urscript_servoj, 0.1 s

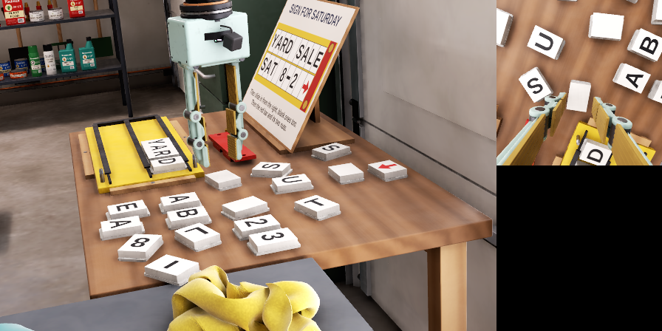R joints 2 46 98 1 36 73, 834 -31 68, -1 1 -100, -97 -24 1, 52. Torso joints 69. Camera 587 -1341 456, 21 93 -30, 96 -25 -9
servoj([0.0410, 0.8071, 1.7188, 0.0112, 0.6286, 1.2738])
rq_move(180)
set_torso([0.069])

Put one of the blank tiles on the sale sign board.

servoj([0.0393, 0.8228, 1.7258, -0.0048, 0.5929, 1.3140])
